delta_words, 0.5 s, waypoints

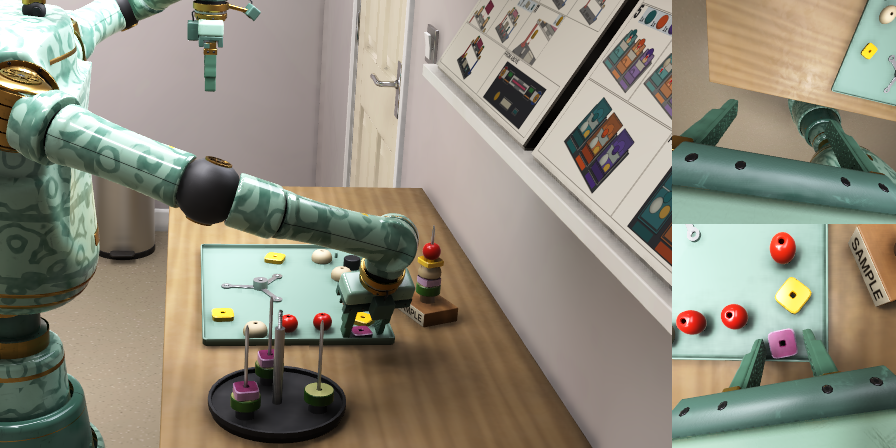R 84 747 1591, -14 89 44, 95 -1 32, 47. L -227 469 2125, 0 100 0, 12 0 -99, 110. Base. Camera 771, 2 34 94, 100 -5 0

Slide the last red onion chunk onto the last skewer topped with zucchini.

R near 1 tipaway 0 close 25 L right 0 B500500500
